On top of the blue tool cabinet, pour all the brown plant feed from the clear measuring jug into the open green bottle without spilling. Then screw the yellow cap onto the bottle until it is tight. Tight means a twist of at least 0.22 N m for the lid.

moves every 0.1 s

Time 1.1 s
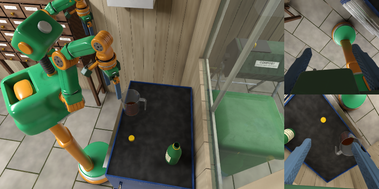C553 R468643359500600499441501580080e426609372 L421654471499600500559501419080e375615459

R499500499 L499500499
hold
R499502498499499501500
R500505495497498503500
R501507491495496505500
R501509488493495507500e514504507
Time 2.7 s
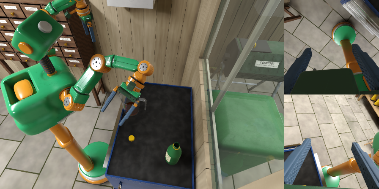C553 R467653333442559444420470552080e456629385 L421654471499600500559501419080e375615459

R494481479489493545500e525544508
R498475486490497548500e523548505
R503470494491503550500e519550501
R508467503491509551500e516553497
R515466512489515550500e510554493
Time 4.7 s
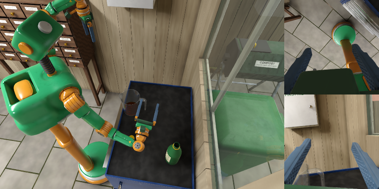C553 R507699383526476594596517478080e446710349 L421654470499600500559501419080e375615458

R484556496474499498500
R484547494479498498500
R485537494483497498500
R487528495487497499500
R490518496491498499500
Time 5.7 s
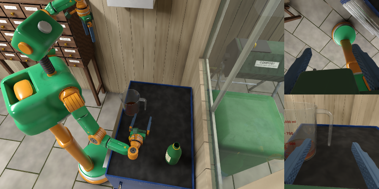C553 R499726379521514597598503478080e439710341 L421654470499600500559501419080e376615459

hold
hold
R497499500
hold
R498499501
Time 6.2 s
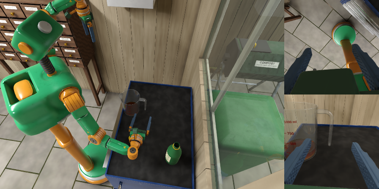C553 R498726379521514597598503478080e439711341 L421654470499600500559501419080e375615459

hold
hold
R499499502500499500460
R500500505500499500460
R500501508500499500469
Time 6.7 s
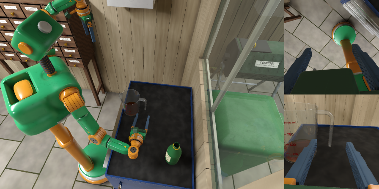C553 R499726380520514597598503479046e439710342 L421654470499600500559501419080e375615459

R501501511500499500500
R501500513499498500500
R501500514
R503502519500499500500
R504503525
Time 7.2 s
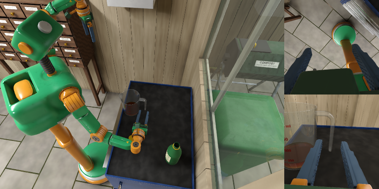C553 R500727388518515597598503482036e441711345 L421654470499600500559501419080e375615458

R504504528
R504504528
R503503524
R502502519
R501502513
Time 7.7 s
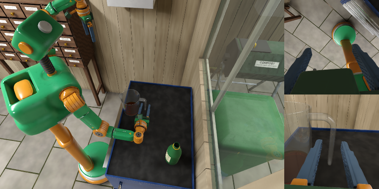C553 R503729402517515597598503482036e442712352 L421654471499600500559501419080e375615458

R501501508
R499500504
hold
hold
hold
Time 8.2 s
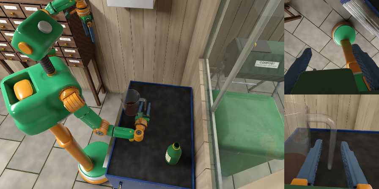C553 R503729404518515597598503482036e442712353 L421654470499600500559501419080e375615458

R499500500500500500464
hold
hold
hold
L498500500
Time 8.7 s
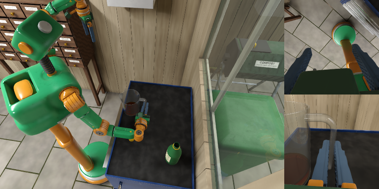C553 R503729405518515597598503482009e442712353 L421654471499600500559501419080e375615458

hold
hold
hold
R499496500
R499492500
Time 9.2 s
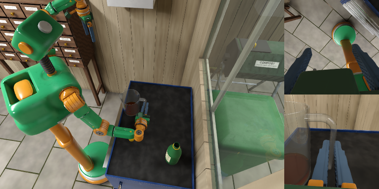C553 R503729405518515597598503482009e442712353 L421654471499600500559501419080e375615459

R498487500
R497483499
R497484500
R498489500
R499494500
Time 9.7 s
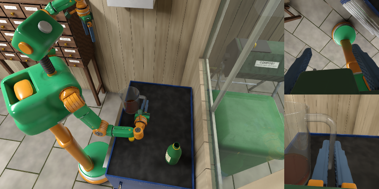C553 R503722404518515597598503482009e441712352 L421654470499600500559501419080e375615458

hold
hold
hold
R500495497500501502500
R503489493500503502500e501500501
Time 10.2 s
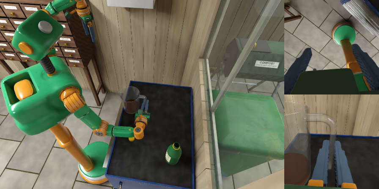C553 R504721404518515597598503481009e441712352 L421654471499600500559501419080e375615458

R508482487501506501500e501500500
R513476482501509500500e502499497
R517469476500511500500
R519465471500513501500
R521463467501514500500
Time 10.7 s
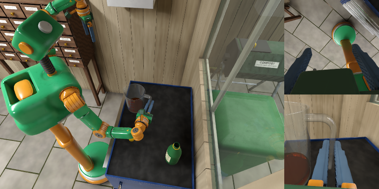C553 R512707393535516592593504464009e443711349 L421654471499600500559501419080e375615458

R522464465500515499500
R521466464499515497500e510492490
R521468461498515495500e511491491
R521471459496515494500
R520473457494515493500
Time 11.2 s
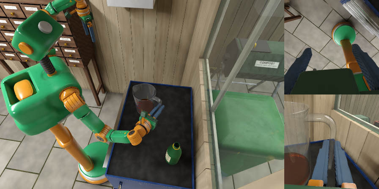C553 R525689372559517579580495440009e448706342 L421654470499600500559501419080e375615459

R519475456494516493500
R518476454493516492500
R516479452493515492500
R515481451493515493500e506488489
R513484450492516494500e505489490
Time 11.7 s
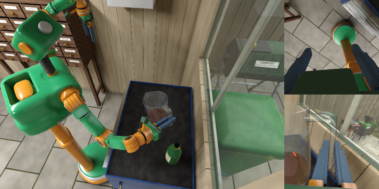C553 R535677346581516557559475423009e452699333 L421654470499600500559501419080e375615459

R511486449491516495500e503489489
R509488448491515495500
R507490446491515496500
R505492445490516496500
R503494446490516497500
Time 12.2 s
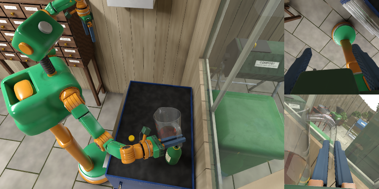C553 R541671321593516533536458417009e453693326 L421654470499600500559501419080e375615459

R501497445490516498500
R500499444490516498500
R498501445490516498500
R495503447490515499500
R494504456490513500500
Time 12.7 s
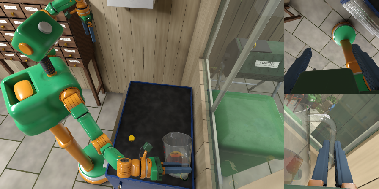C553 R542671288599514500508438422009e452687321 L421654470499600500559501419080e375615459

R494504468491512500500
R495503481492509500500e501503503
R496502492493505500500
R498502501496502500500
R498501505498501500500
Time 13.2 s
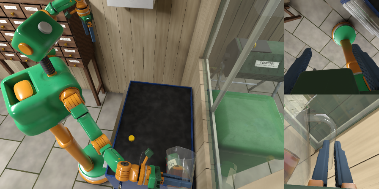C553 R541672278598512485498428431009e451689322 L421654470499600500559501419080e375615459

R498500504
hold
hold
hold
hold
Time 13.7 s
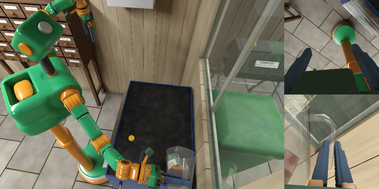C553 R541673279598512484498427431009e451689322 L421654470499600500559501419080e375615459

hold
R497498502
hold
R497499501
hold
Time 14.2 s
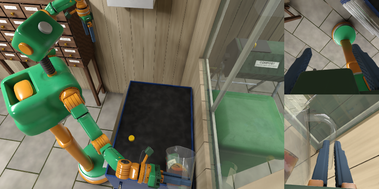C553 R541673280598512484498427432009e451690322 L421654470499600500559501419080e375615459

hold
hold
R498500509502498499500
R499501519504495499500
R501503532507492499500
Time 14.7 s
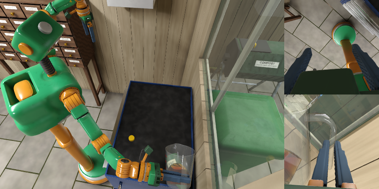C553 R541673283599512488500429429009e451691323 L421654470499600500559501419080e375615459

R502506544510488500500
R501508551511486500500
R500508553511485501500
R498509554511484501500e501510513
R496510554511484502500e501510514
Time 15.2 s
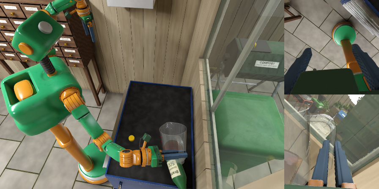C553 R542678309598513514519444419009e450698329 L421654471499600500559501419080e375615459

R494512554511485503500e500510513
R493512553511485504500e499510513
R491513552511484504500e499509512
R489513552511484505500e498508512
R486513551511485505500e497508513
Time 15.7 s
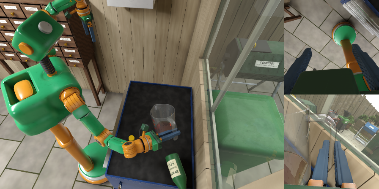C553 R539686338589515543545464419009e449704337 L421654470499600500559501419080e375615459

R484514550510485506500e497508513
R483515548510484507500e497507512
R482516547510484507500e497507512
R480517545509485507500e496507512
R478517545508485508500e496506511
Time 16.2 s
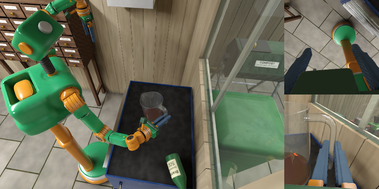C553 R530695363572515568569484429009e446708344 L421654470499600500559501419080e375615459

R477518544508484509500e496505511
R476519541507484509500e496505510
R474521541506484507500e495505511
R472523541504483506500e495504511
R470526541502482504500e496503510
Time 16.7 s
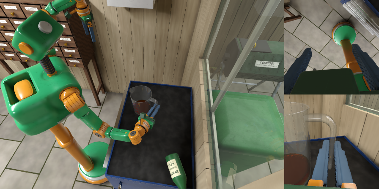C553 R518706386547514587588501452009e442711350 L421654470499600500559501419080e375615458

R469528539501482502500e496503509
R470528535501483501500e498502508
R474527530501485501500e501501507
R480524521500489501500e502500505
R487521512500493501500
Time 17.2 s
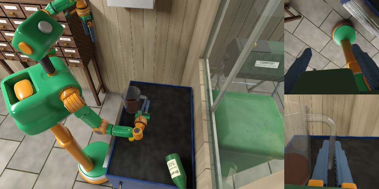C553 R504721403521514597598502478009e441713355 L421654471499600500559501419080e375615458

R493518505
R497514501
R498509500
R498506500
hold
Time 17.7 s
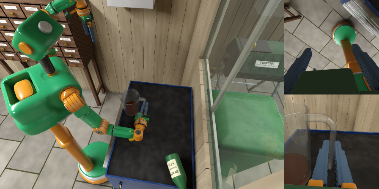C553 R503729405518514597598503481009e441712355 L421654470499600500559501419080e375615458

hold
hold
hold
hold
R498500500500500500527
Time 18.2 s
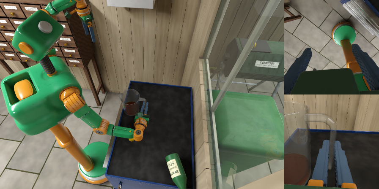C553 R503729405518514597598503481009e441712355 L421654471499600500559501419080e375615458

hold
hold
R499499500
R499499497
R498498491
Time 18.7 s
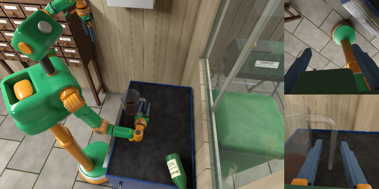C553 R503729404518514597598503481036e442712354 L421654471499600500559501419080e375615459

R495497483
R493496474
R496493470500501501500
R503488471501504503500
R513483477502509505500
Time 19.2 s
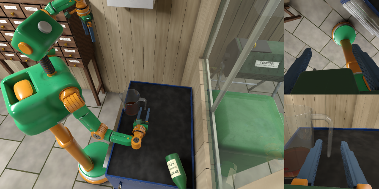C553 R502725391521514597597505478036e440712347 L421654470499600500559501419080e375615459

R524478484502513508500e504499501
R532474488503516510500e507498506
R535473490503518510500
R535474489503519510500
R532477486504519510500
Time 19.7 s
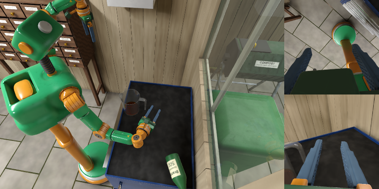C553 R519712384546516587584523451036e444710348 L421654471499600500559501419080e375615459

R531480483504519510500
R529483482504519510500
R528485480503520510500e509496505
R527487479503520510500e511495506
R524489478503519511500
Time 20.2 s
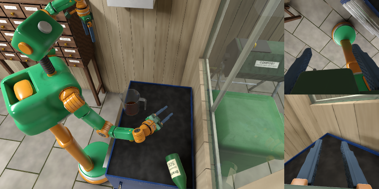C553 R536703374570523568556541428036e449708349 L421654470499600500559501419080e375615459

R521492477503519511500
R518495475503519510540
R516496474503519510540
R514498474503519510540
R511500474503519510521e511493507
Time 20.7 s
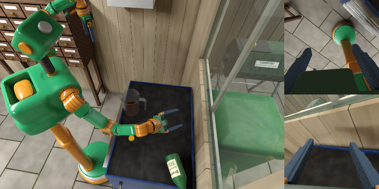C553 R547700360584535542519554418077e454704349 L421654470499600500559501419080e375615458

R508502474503519511500
R505503474503519511500e507493499
R502505474503519511500e504494491
R499506474503519511500e503494487
R497507474503519511500e503493486
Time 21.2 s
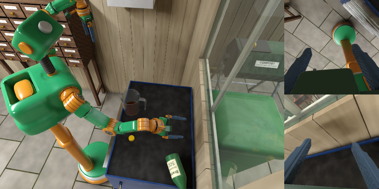C553 R550703345585551514478558422080e458701347 L421654471499600500559501419080e375615459

R494509475503519511500e503492487
R491510477503518511500e501492485
R489510478502518510500e501490480
R486511479503519511500e501488479
R484512480503519511500e502487483
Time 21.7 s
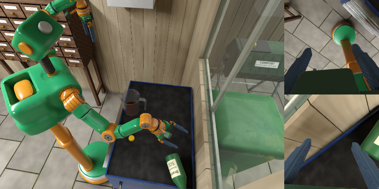C553 R546708333573567489442554439080e459696338 L421654471499600500559501419080e375615459

R481512482503519511500e502488488
R479513485504518511500e503489491
R478514487504518511500e503490492
R478515487503517510500e502490492
R482520488502514509500e501491492
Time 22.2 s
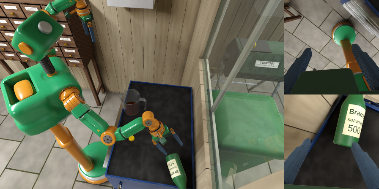C553 R536716324552580472416543467080e459690332 L421654471499600500559501419080e375615459

R488527491502510507500e499494493
R494527493501506504500e499497495
R499522496501503501500e499497496
R500514499e499498498
R499505500
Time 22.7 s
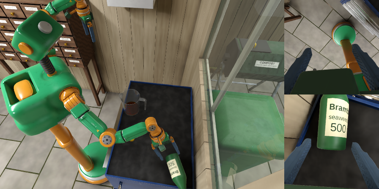C553 R534728320543584468410537477080e459688329 L421654470499600500559501419080e375615459

hold
hold
hold
hold
hold
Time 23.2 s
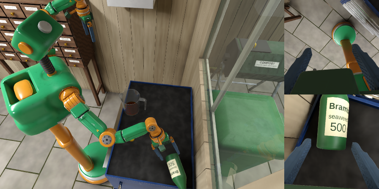C553 R534728320543584468410538477080e458688329 L421654470499600500559501419080e375614459

R499499499
hold
hold
hold
R500503499
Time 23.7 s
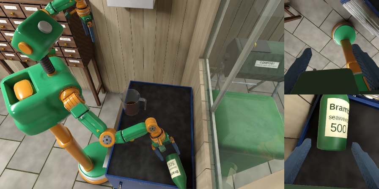C553 R534728320544584468410538477080e459688329 L421654470499600500559501419080e375614459

R502508498499500500500e503498501
R503512496e503497501
R505514494e504496502
R505514495e505496503
R505512495e505496504
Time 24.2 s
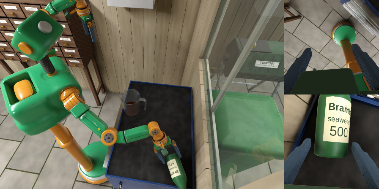C553 R537735318543584468410537477080e460686330 L421654470499600500559501419080e375615459

R504511495e506497505
R504510496e506497506
R503508497e506498506
R501505499e504498504
R499502500
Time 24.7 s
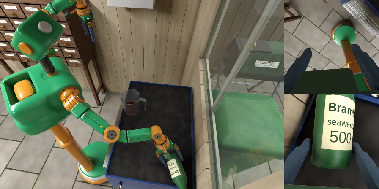C553 R540740316543584468410537477080e463685332 L421654470499600500559501419080e375615459

hold
R498499500
hold
R498499501500501500488
hold
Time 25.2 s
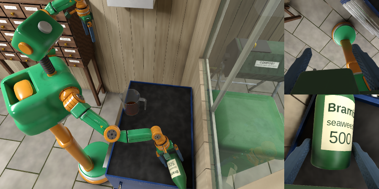C553 R540741315543584467410537477071e463685332 L421654470499600500559501419080e375615459

hold
hold
hold
hold
hold
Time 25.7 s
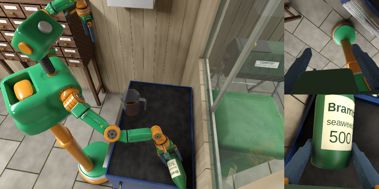C553 R540741315543584467410537477069e463685333 L421654470499600500559501419080e375615459

R498499500500500500495
hold
hold
hold
hold
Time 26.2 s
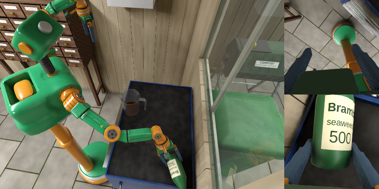C553 R540741315543584467410537477068e463685333 L421654470499600500559501419080e375615459

hold
hold
R498495500
R496489502500499500500
R488486508499497500500
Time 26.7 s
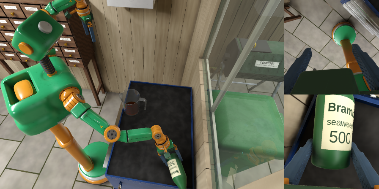C553 R540739315543584467410537477068e463684331 L421654470499600500559501419080e375615459

R479485515499495501500
R469488523499493503500
R460493530499491504500
R457499533499490505500
R457503534499490505500
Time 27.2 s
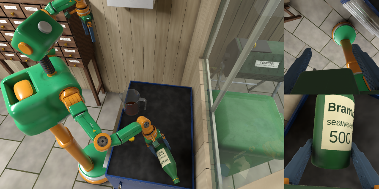C553 R526734327545584470413534465068e454679319 L421654470499600500559501419080e375615459

R460506531500490505500
R465509527500491505500
R475511518500495503500
R487511509500498501500
R494509504500499501500
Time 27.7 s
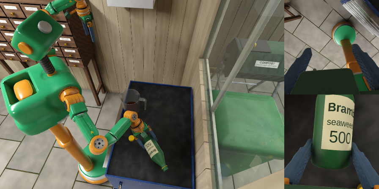C553 R509739341543587475417528452068e451681317 L421654470499600500559501419080e375615459

R497506501
R498503500
R498500500500500500512
hold
hold
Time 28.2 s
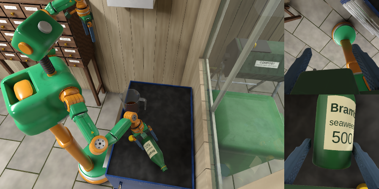C553 R509741341543587476417527452080e450681317 L421654470499600500559501419080e375615459

hold
R499500500
R500501498502499501500
R501501496506498503500
R502501493509497506500
